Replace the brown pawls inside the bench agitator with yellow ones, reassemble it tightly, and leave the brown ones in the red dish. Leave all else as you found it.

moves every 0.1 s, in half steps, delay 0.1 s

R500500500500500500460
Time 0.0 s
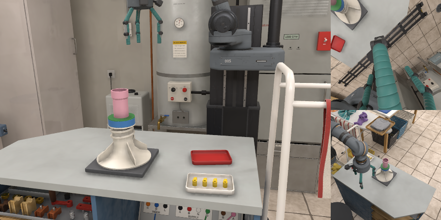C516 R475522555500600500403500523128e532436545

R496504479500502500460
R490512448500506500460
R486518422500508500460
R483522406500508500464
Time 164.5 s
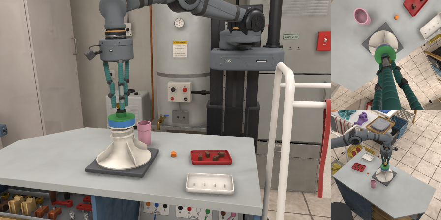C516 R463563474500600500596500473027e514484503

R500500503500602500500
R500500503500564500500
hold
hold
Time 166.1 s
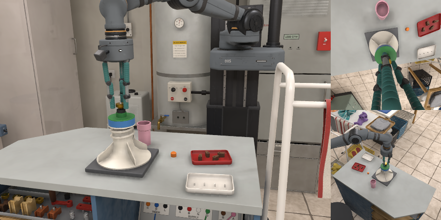C516 R462563475500600500585500553035e513479503

R500500500500392500500
R500500500500392500500
R500500500500390500500
R500500500501392498500
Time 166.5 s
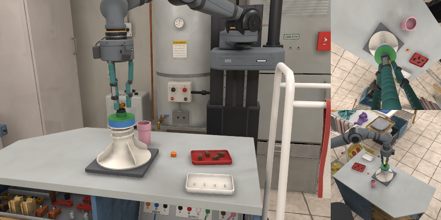C516 R463563475500600500529500596035e513477503

R500500500501392498500
R500500500500390500500
R500500500500394500500e499492502
R500498500500392500500
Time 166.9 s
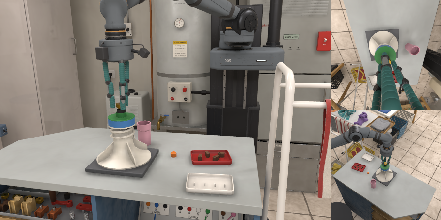C516 R462564475500600500448500586035e511473504

R501498498501390498500
R500500500501390498500
R500502500500392500500
R500500500500394500500
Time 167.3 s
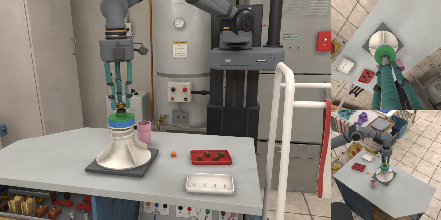C516 R463563475500600500402500519035e510471504

R502500501500392500500
R500500500500390500500
R498500499501392498500e496496502
R500500500501392498500
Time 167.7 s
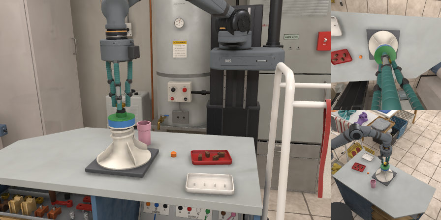C516 R463564475499600500420499440035e509468505

R500500500500400500500
R500500500500438500500
hold
R500500500500498500500
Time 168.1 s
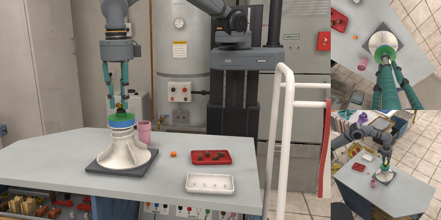C516 R462563475500600500475500403035e508467505

hold
R500500500500502500488
R500500500500504500500
R500500500500514500500
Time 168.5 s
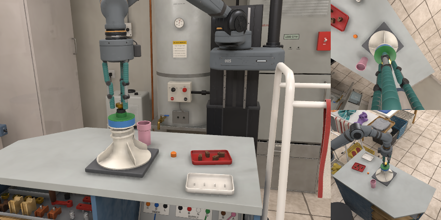C516 R462563475500600500475500403035e508467505

R500500500500552500500
R500500500500590500500
R500500500500606500500
R500500500500610500494
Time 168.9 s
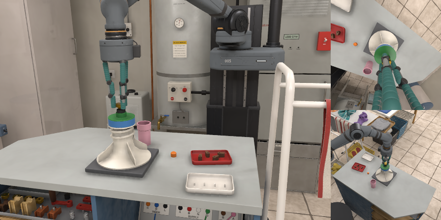C516 R463563475500600500434500425028e508468504

R500500500500610500500e510514498
R500500500499610502500
R500500500499610502500
R500500500500610500500
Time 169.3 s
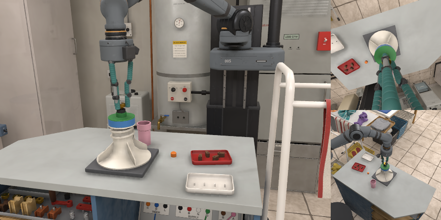C516 R463564475500600500401500488027e510470504

R500500500498608499500
R500500500499608502500e510518498
R499500502500608500500
R499500502499608502500
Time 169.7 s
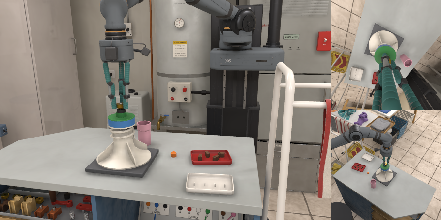C516 R463564475500600500425500566027e511473503

R499500502499610502500
R499500502500610500500
R499500502500608500500
R499500502500608500500
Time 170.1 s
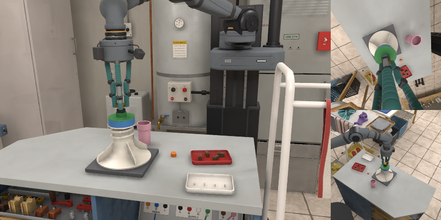C516 R463564474500600500508500600027e512477503

R500500503500610500500
R500500503500608500500e507520501
R500500503500610500500
R500500503500610500500
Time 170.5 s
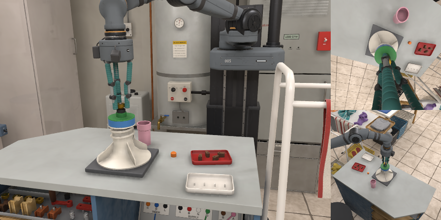C516 R463564474500600500579500562027e513481503

R500500503500610500500
R500500503500608500500
R500500503500608500500
R500500503500608500500e504522501
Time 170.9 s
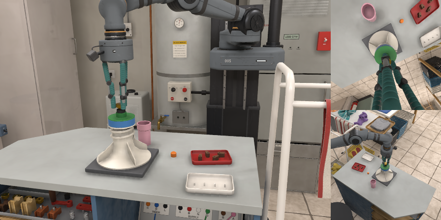C516 R462564474500600500600500493027e513483503

R500500503500608500500
R502500501500602500500
R502500501500562500500
R502500501500522500500
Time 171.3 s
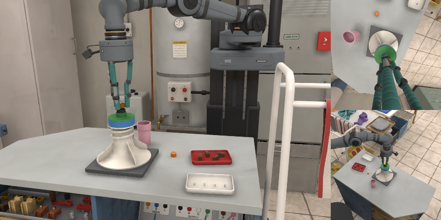C516 R462564474500600500564500423027e514487503

hold
hold
R502500501500494500510
R502500501500482500507
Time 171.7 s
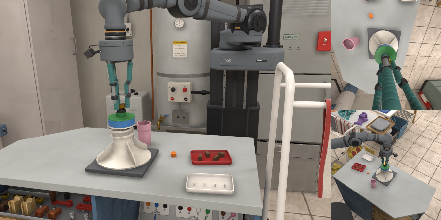C516 R462564475500600500556500417027e514488503

R502500501500446500500
R501500498500410500500
R500500497500396500500
R498500499500392500500e502490501
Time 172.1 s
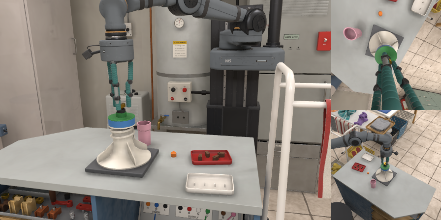C516 R463564475500600500583500444035e514485503

R500500500500390500500
R500500500500390500500
R500498500500392500500
R500500500500392500500
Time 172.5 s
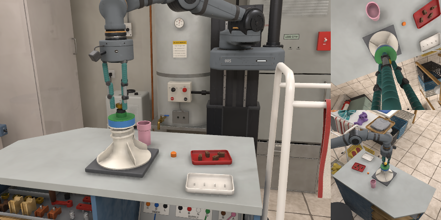C516 R463564475500600500597500524035e513482503

R500500500500390500500
R500500500500392500500
R500498500500392500500
R500500500500392500500e497492500
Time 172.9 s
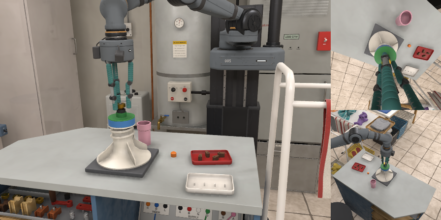C516 R463564475500600500548500588035e513478503

R498500499500392500500
R500500500500392500500
R500500500501390498500
R500500500501392498500
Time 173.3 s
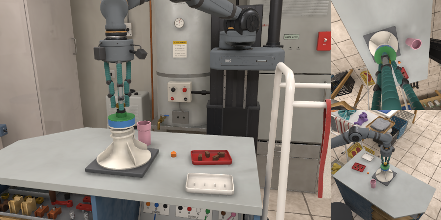C516 R463564475499600500467500594035e512475503

R500500500500392500500
R500498500500392500500
R500498500500392500500
R500500500500392500500e494494501
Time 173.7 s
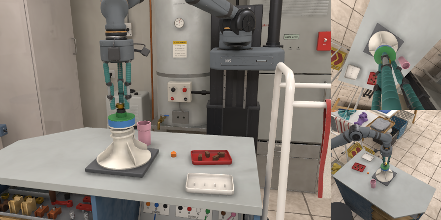C516 R463564475499600500404499529035e510470504

R500502500501392498500
R500500500501392498500
R500500500500392500500
R500500500500392500500
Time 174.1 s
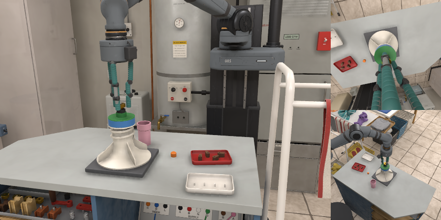C516 R463564475500600500409500459035e509469504

R500500500500390500500
R500500500500398500500
R500500500500436500500
hold
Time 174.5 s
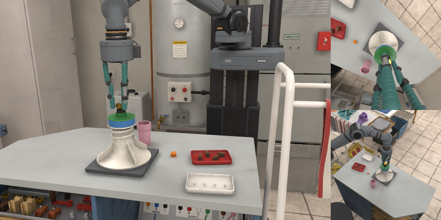C516 R462564475500600500467500406035e508466505

R500500500500498500500
hold
R500500500500502500488
R500500500500506500500
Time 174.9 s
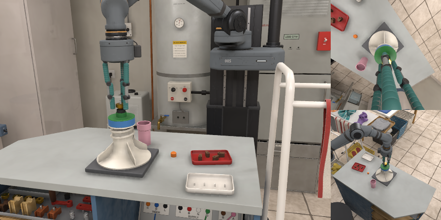C516 R463564475500600500476500403035e508466505

R500500500500516500500
R500500500500552500500
R500500500500588500500e511514496
R500500500500606500500
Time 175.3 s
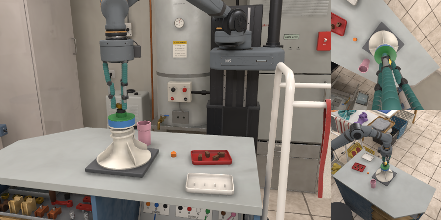C516 R463564475500600500458500409028e508467505

R498500499500608500494
R498500499500610500500
R500500500500610500500
R500500500499608502500
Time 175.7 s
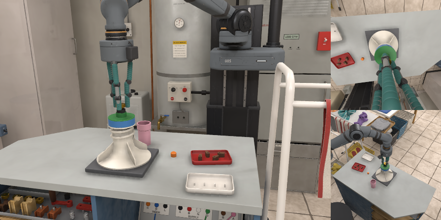C516 R463564475500600500405500469027e509470504

R499500502499608502500
R499500502500608500500
R499500502500610500500e507520498
R499500502499608502500
